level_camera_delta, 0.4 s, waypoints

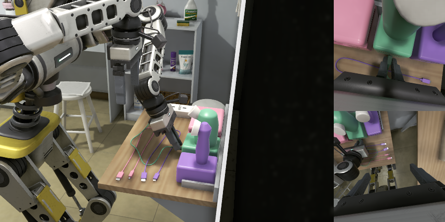R -89 331 769, 0 100 0, -18 0 -98, 110. L 47 578 904, 47 88 -8, -22 2 -98, 12. Base. Camera 1438, 1 45 89, 100 -2 0

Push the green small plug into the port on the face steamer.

R500500500 L514500496499498499488 B500500500
